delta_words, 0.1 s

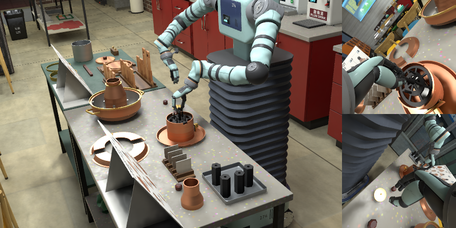R -39 787 2020, 0 100 -1, 38 -1 -92, 27, tips 13 20 104, 18 59 106, 4 59 105. L -19 797 1686, -3 100 0, 92 3 40, 3, tips 13 -31 104, 19 -49 106, 4 -45 105. Base. Camera 1687, -3 44 90, 100 7 0

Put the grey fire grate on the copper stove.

R right 0 open 1t500500500i500500500m500500500 L left 1 down 4 close 3t502489496i498510497m500501499 B500500500
